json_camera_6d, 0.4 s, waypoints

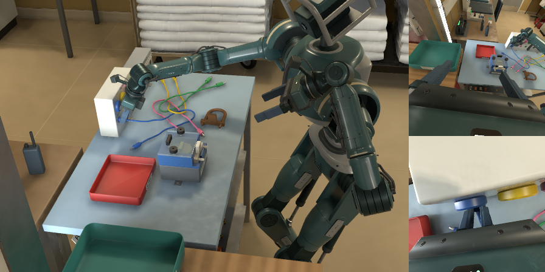R -291 -65 1987, -37 69 62, 19 -60 78, 15. L 154 -76 1410, -83 35 44, 24 -49 84, 110. Base. Camera 1189, -4 -80 -60
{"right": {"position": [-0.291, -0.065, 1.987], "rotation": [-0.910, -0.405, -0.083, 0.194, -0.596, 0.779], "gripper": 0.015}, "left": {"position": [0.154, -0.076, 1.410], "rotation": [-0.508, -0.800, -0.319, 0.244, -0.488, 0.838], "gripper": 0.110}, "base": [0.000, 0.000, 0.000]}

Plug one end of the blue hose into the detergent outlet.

{"right": {"position": [-0.293, -0.065, 1.988], "rotation": [-0.893, -0.438, -0.105, 0.195, -0.587, 0.786], "gripper": 0.000}, "left": {"position": [0.150, -0.075, 1.411], "rotation": [-0.512, -0.799, -0.317, 0.245, -0.489, 0.837], "gripper": 0.110}, "base": [0.001, 0.000, 0.001]}
